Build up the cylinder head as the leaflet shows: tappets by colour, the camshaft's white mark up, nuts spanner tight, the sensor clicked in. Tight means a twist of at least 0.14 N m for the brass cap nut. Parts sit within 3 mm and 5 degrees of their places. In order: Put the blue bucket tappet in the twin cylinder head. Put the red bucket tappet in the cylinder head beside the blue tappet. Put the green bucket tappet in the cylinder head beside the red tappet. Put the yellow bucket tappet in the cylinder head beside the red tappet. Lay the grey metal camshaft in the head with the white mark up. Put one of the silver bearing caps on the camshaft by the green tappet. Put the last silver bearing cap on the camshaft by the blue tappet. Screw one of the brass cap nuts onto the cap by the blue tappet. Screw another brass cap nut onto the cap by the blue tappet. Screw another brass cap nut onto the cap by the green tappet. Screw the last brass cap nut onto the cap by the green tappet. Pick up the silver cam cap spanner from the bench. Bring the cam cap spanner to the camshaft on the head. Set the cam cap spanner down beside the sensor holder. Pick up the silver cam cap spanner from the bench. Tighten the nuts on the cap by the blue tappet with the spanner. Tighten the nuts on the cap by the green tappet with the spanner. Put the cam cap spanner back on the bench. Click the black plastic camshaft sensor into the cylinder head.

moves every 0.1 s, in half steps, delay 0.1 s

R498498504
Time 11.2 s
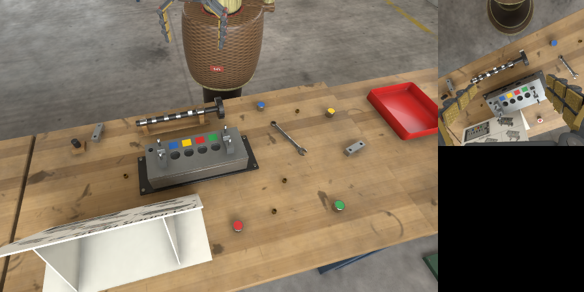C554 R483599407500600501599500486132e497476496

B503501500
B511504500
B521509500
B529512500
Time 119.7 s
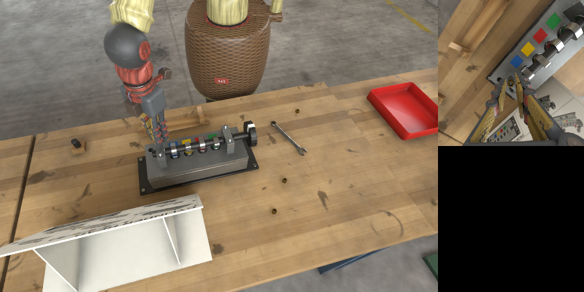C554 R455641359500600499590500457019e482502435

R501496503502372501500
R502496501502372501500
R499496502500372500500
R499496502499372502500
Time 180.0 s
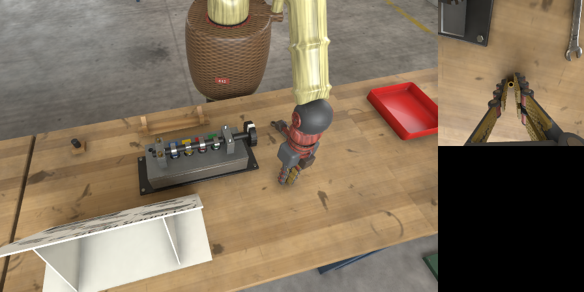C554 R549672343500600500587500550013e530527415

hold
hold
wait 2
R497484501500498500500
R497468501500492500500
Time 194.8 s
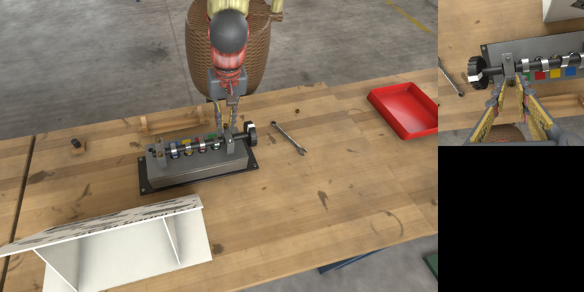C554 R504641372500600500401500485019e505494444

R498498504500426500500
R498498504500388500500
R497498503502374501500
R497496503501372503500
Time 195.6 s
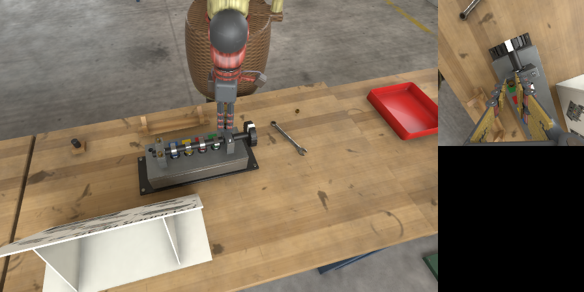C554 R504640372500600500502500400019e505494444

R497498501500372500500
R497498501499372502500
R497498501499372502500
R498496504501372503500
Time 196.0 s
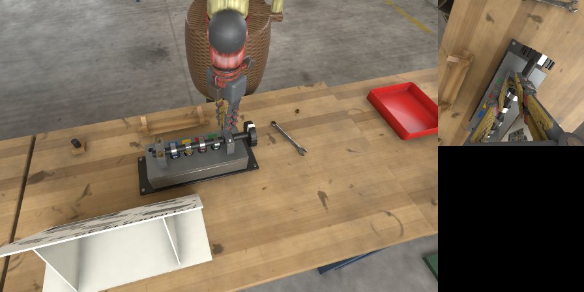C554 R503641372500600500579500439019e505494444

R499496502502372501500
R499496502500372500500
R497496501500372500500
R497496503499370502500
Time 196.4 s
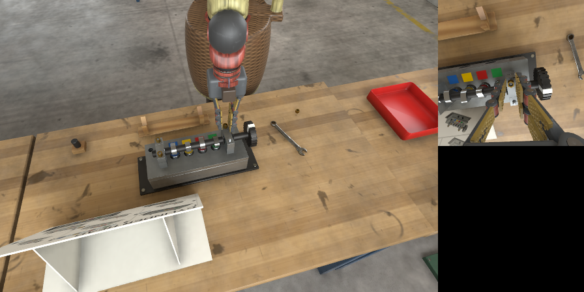C554 R504641372500600500597500524019e505494444

R499498502499370502500
R499498502499372502500
R499496502500372500500
R499496502500372500500
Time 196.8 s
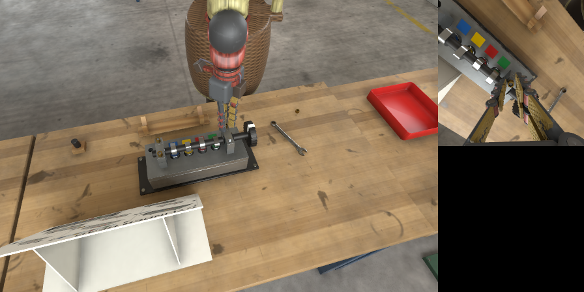C554 R504641372500600500542500591019e505494444

R499496502499372502500
R499498502499380502500
R499496502499396502500
R498496504500426500481
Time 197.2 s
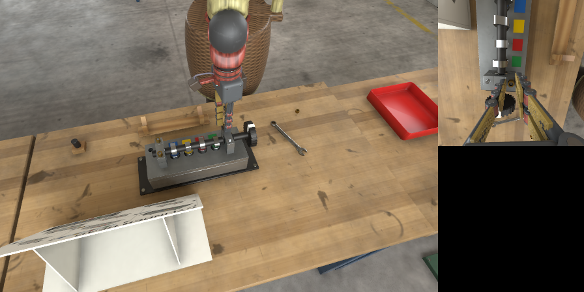C554 R504641372500600500459500591019e505494444

R498496504500462500500
hold
hold
hold
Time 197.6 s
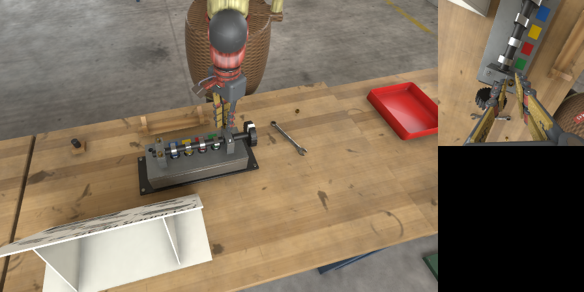C554 R504640372500600500437500578019e505494444

hold
hold
hold
hold
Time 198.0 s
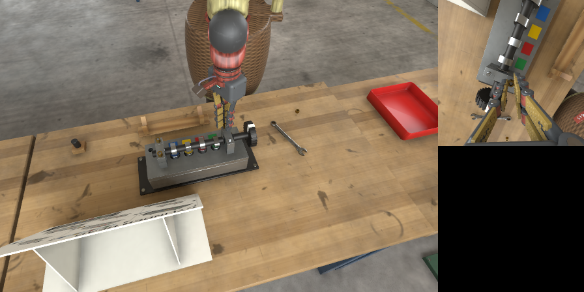C554 R504640372500600500438500578012e505494444

hold
R497498501500528500500
R497498501500574500500
R497498501501612498500
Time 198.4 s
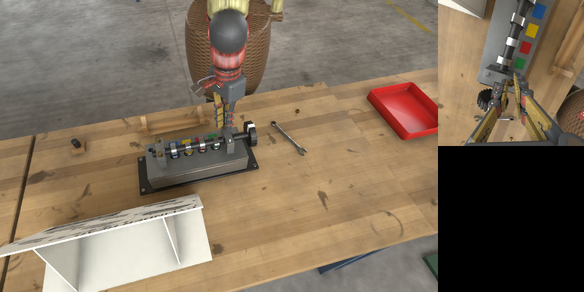C554 R504641372500600500448500586012e505494444

R497498503499626497500
R497498503498628499500
R497498503500628500500
R497498503501628498500
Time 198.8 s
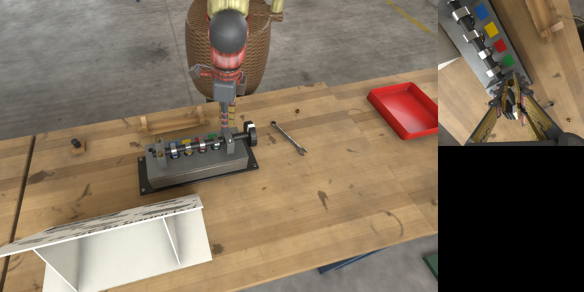C554 R504641372500600500532500595012e505494444

R497498503499630497500
R496498505498630499500
R498498506500628500500
R498498506501628498500
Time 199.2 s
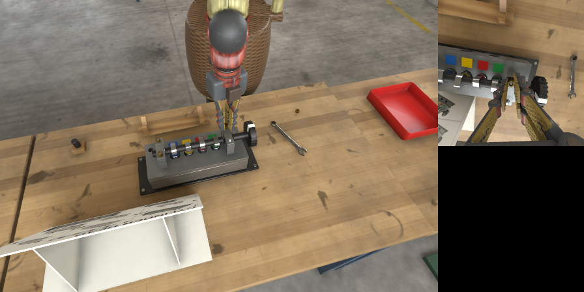C554 R504641372500600499594500534012e505494444

R498498506501628498500
R498498506501628498500
R498498506501628498500
R498498506499628497500
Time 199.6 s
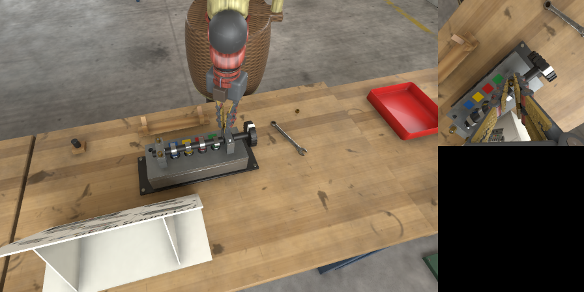C554 R503641372500600500585500448012e505494444

R500498504499628497500
R500498504501630498500
R500498504501630498500
R500498504501628498500
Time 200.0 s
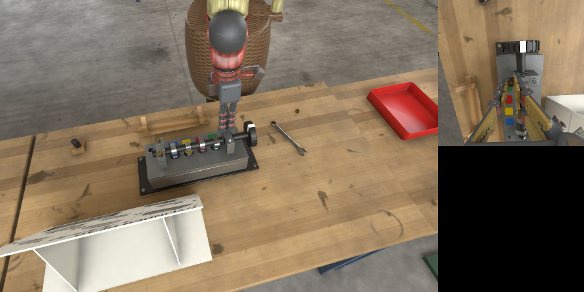C554 R503641372500600500512500401012e505494444

R500498504498628499500
R500498504498628499500
R501498503499628497500
R499498502499620497500
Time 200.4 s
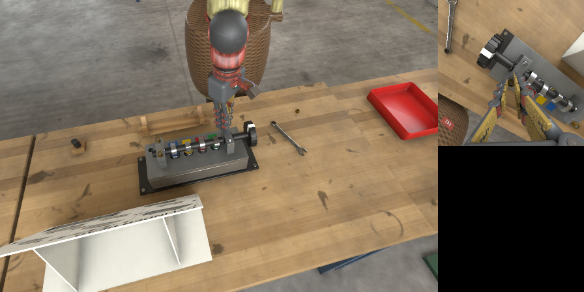C554 R503641372500600500430500428012e505494444

R499498502501604498500
R499496502501574498510
R499496502500538500507
hold
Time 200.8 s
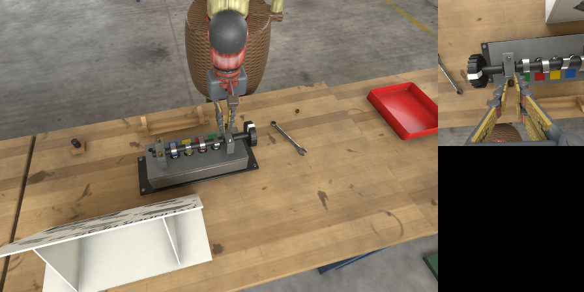C554 R504641372500600500401500484012e505495444

hold
hold
hold
R499498502500472500500
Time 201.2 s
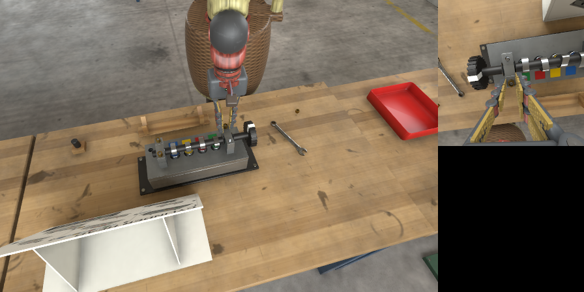C554 R504641372500600500401500486019e505495444

R499498502500424500500
R498498504500388500500
R497496503500374500500
R497496503500372500500
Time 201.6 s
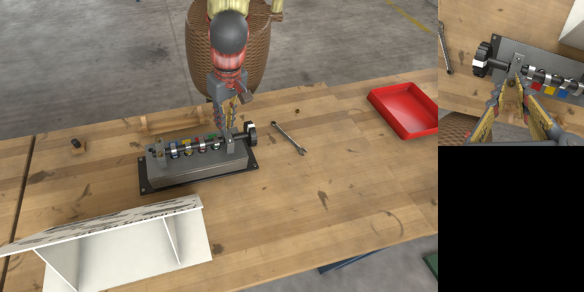C554 R504641372500600500423500436019e505495444

R497496501500372500500
R499496502500372500500
R498496504499372502500
R498496504499370502500
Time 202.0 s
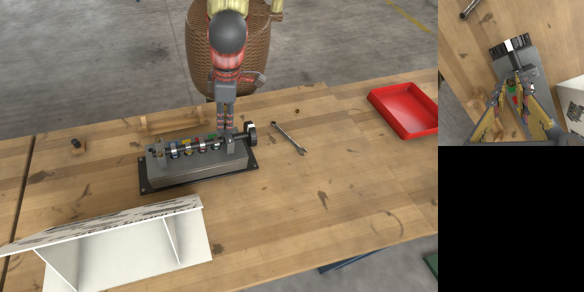C554 R504641372500600500502500400019e505495444

R498498504499370502500
R497498501502372501500
R497498501502372501500
R497496501500372500500
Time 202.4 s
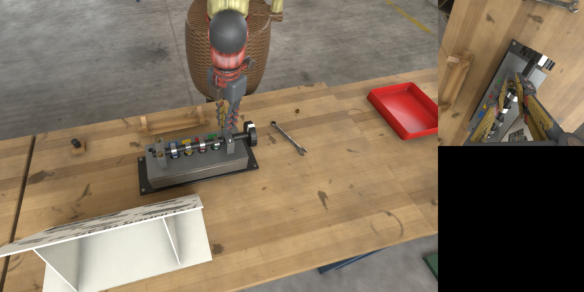C554 R504641372500600500579500439019e505495444

R499496502500372500500
R498496504499372502500
R499496502499372502500
R497498501499372502500
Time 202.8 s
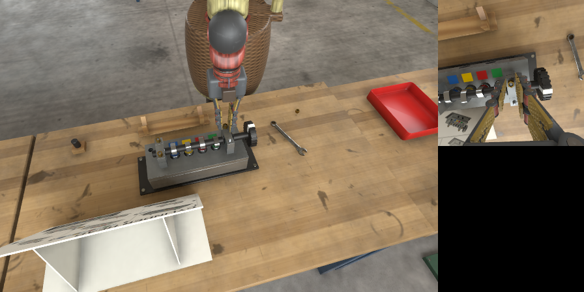C554 R504641372500600500597500524019e505495444

R497496501500370500500
R499498502500388500500
R499496502500420500500
R499498502499456502481
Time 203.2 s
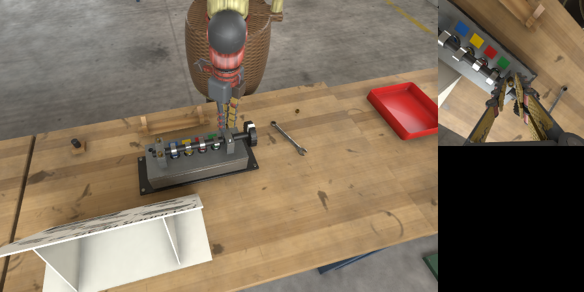C554 R504641372500600500549500587019e505495444

R499496502499482502500
R498496504500496500500
hold
hold
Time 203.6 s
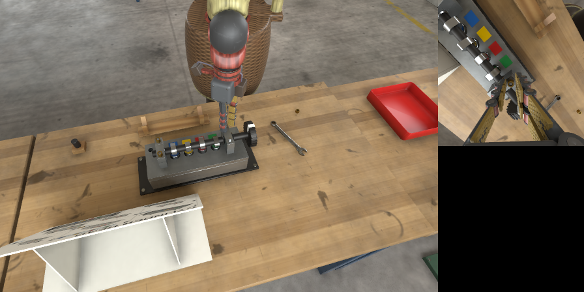C554 R504641372500600500537500593019e505495444

hold
hold
hold
hold
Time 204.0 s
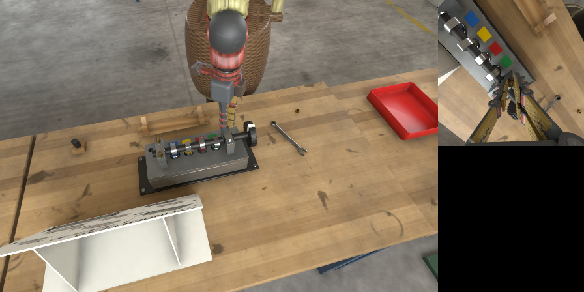C554 R503641372500600500537500593012e505495444

hold
hold
hold
R498498504500550500500
R498498504501598498500
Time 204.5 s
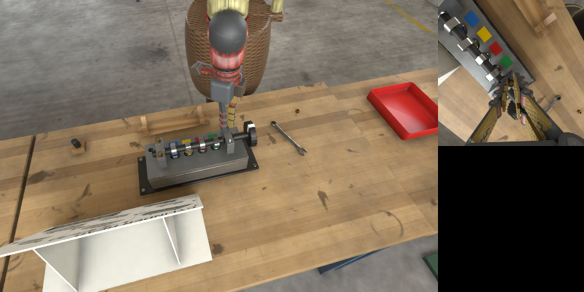C554 R503641372500600500539500592011e505494444

R498498504501626498500
R498498504499628497500
R498498504499628497500
R498498504499628497500
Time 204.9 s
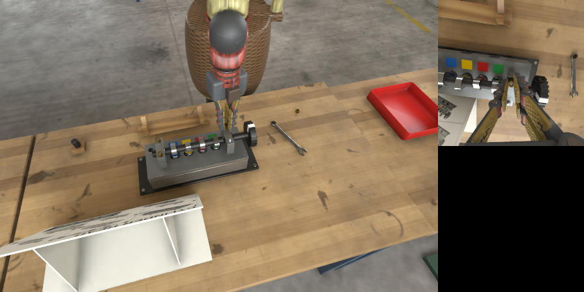C554 R503641372500600500595500531011e505495444

R498498504501628498500
R498498504501630498500
R498498504499630497500
R498498504499628497500
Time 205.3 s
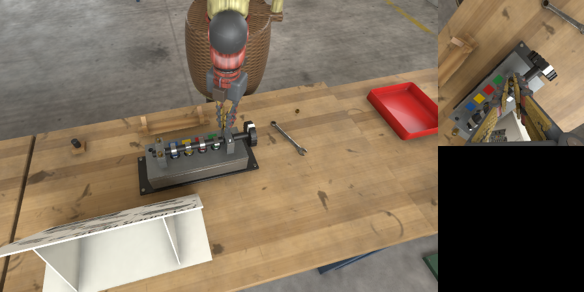C554 R503641372500600500583500444011e505495444

R498498504499628497500
R498498504499628497500
R498498504498628499500
R498498504500628500500
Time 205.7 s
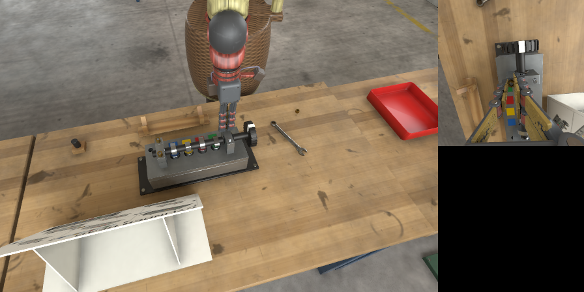C554 R504641372500600500509500400011e505495444

R498498504501630498500
R498498504499630497500
R498498504498628499500
R498498504500622500500
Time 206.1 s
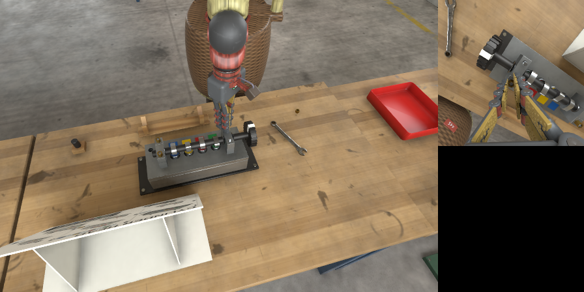C554 R504641372500600500427500431011e505495444

R498498504500596500500
R498498504500562500510
R498496504501530498508
hold
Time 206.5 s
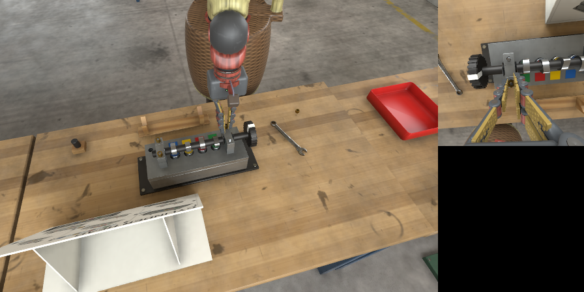C554 R504641372500600500401500483011e505495444

R498496504500502500500
hold
hold
R498498499500490500500
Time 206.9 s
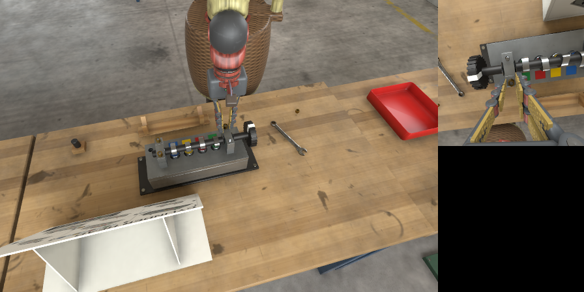C554 R504641372500600500401500486019e505495444

R497498501500450500500
R497496501500404500500
R498496504500378500500
R498496504500372500500
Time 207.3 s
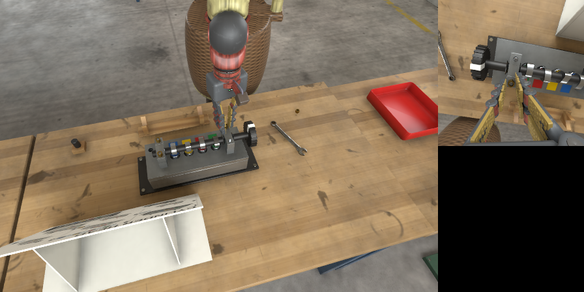C554 R504641372500600500416500445019e505495444

R498498504500372500500
R497496501500372500500
R497496501499372502500
R497496501499370502500
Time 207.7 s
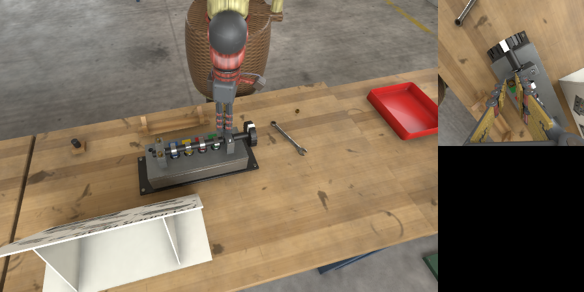C554 R504641372500600500490500400019e505495444

R498498504500370500500
R498498504500372500500
R497496501500372500500
R497496501499372502500
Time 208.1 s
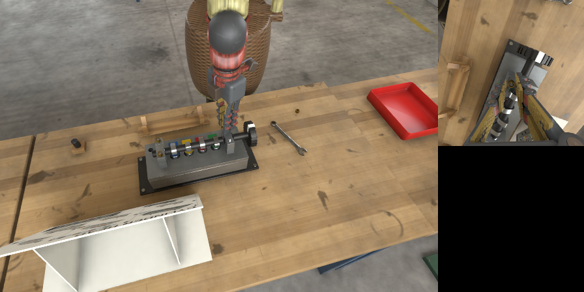C554 R504641372500600500572500430019e505495444

R497496501499372502500
R498498504501372503500
R499496502502372501500
R499496502500370500500
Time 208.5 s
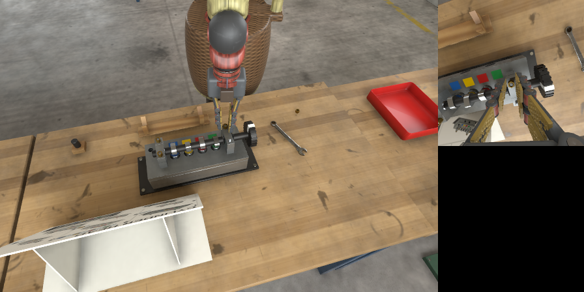C554 R503641372500600500599500513019e505495444

R497496501500370500500
R498498504499378502500
R499498502499406502500
R499498502500438500481
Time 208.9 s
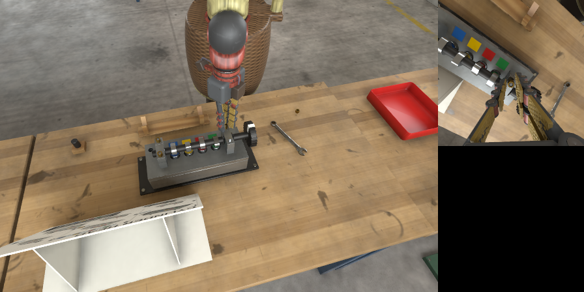C554 R503641372500600500555500584019e505495444

R499496502500468500500
hold
hold
hold
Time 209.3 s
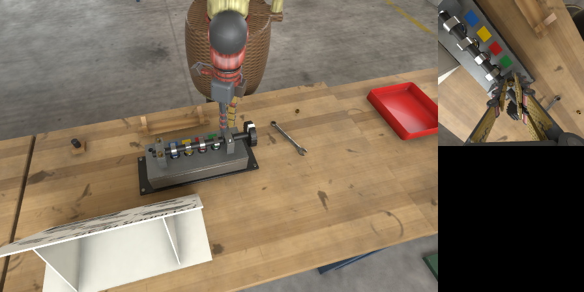C554 R504641372500600500537500593013e505495444

hold
hold
hold
R498496504500508500500
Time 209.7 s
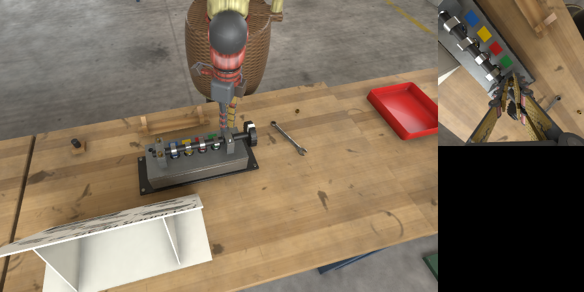C554 R504641372500600500537500593011e505495444

R498496504501550498500
R498496504501596498500
R498496504501624498500
R498496504499630497500
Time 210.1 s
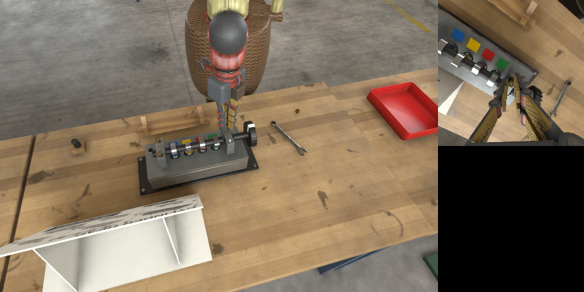C554 R503641372500600500572500569011e505495444

R498496504499630497500
R498496504499628497500
R498496504501628498500
R498496504501628498500
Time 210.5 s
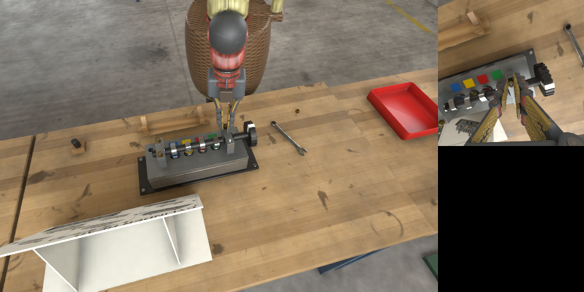C554 R503641372500600500599500487011e505495444

R498496504499630497500
R498496504499630497500
R498496504499628497500
R498496504499628497500
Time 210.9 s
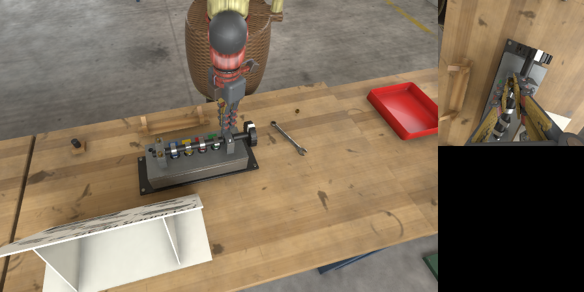C554 R503641372500600500551500414011e505495444

R498496504499628497500
R498496504501628498500
R499496502501628498500
R499496502500630500500
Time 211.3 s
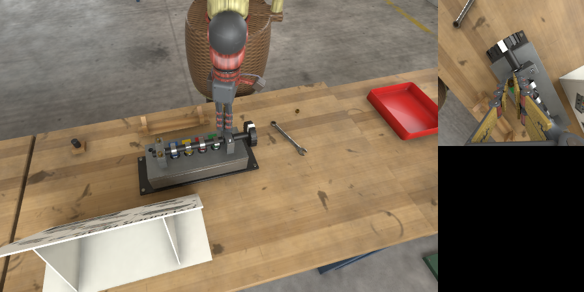C554 R504641372500600500465500406011e505495444

R498496504498630499500
R498496504498624499500
R498496504498594499500
R498496504500560500500
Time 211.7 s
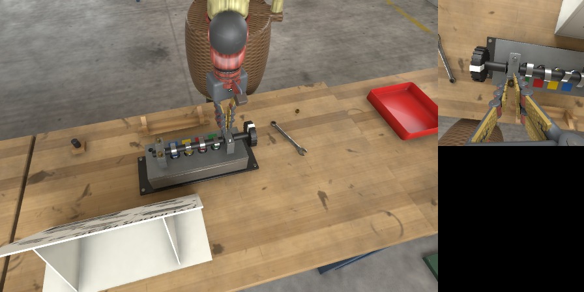C554 R504641372500600500406500467011e505495444

R498496504500530500500
hold
hold
hold
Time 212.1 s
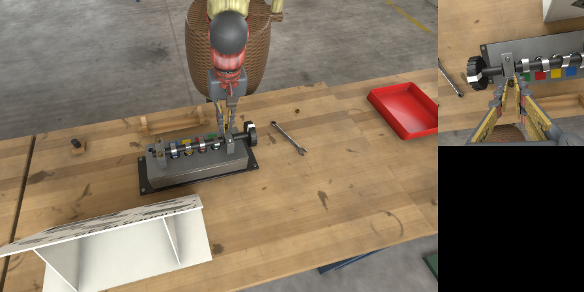C554 R504641372500600500401500485011e505495444

R498496504500498500510
R498496504500498500509
hold
hold
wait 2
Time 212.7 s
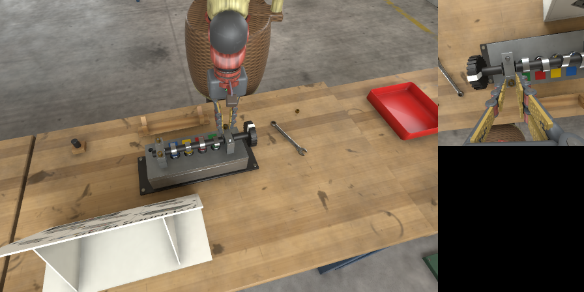C554 R504641372500600500401500485020e505495444

hold
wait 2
R497480501500500500506
R500462504500496500500
R514440512500478500500
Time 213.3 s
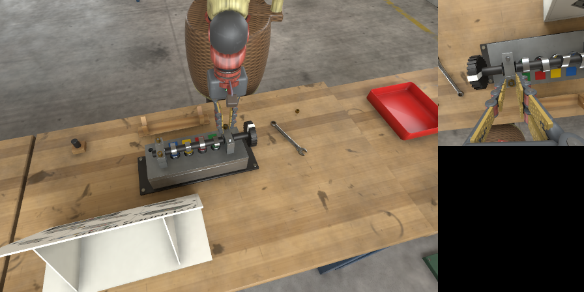C554 R504640372500600500401500485020e505494444

R534434527500454500500
R568446546500428500500
R593468563500408500500
R607492571502396501500
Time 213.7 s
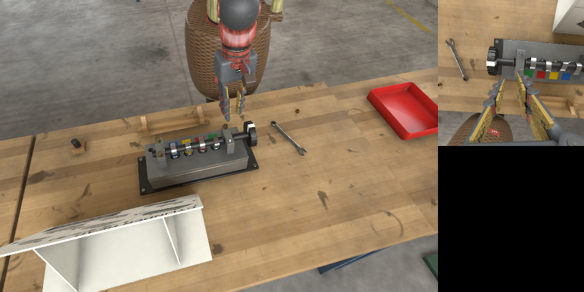C554 R511629376500600499410499457026e508488454

R603504569502392501500
R600516568503390499500
R594522565503390499500
R593526563501390498500
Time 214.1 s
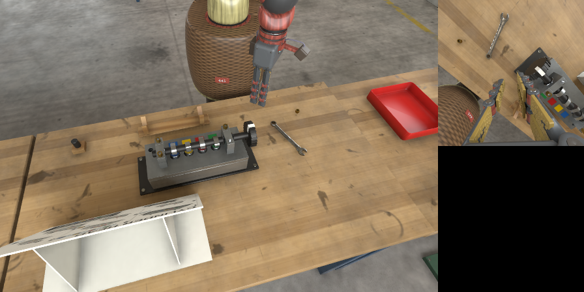C554 R534630392499600499471499404026e518485463

R593530563501390498500
R591538562503390499500
R590546564503390499500
R589556561503390499500
